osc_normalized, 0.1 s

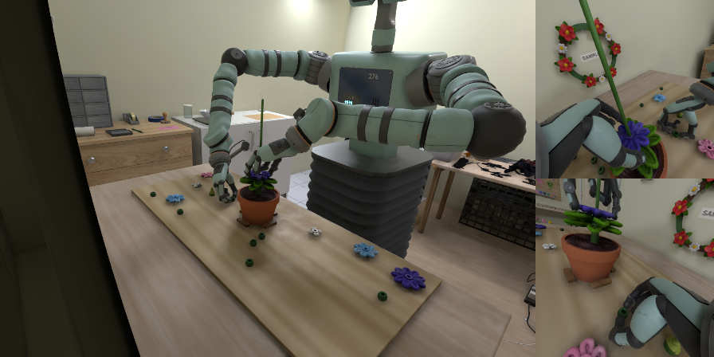R 510 -85 830, -27 42 -87, 84 54 0, 9, tips 14 24 90, 15 54 92, 5 37 63. L 506 34 956, -7 -50 -86, -99 14 0, 33, tips 13 -9 105, 13 -71 106, 5 -37 55. Camera 901 557 1207, -58 -72 -37, -79 61 5

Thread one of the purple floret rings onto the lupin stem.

[0.000, 0.000, 0.000, 0.000, 0.000, 0.000, 0.87, 0.000, 0.000, 0.000, 0.001, -0.006, 0.000, 0.000, 0.000, 0.000, 0.001, 0.025, 0.001, 0.000, 0.000, 0.000, 0.12, -0.001, 0.010, 0.000, -0.001, -0.010, 0.000, 0.000, 0.000, 0.000]
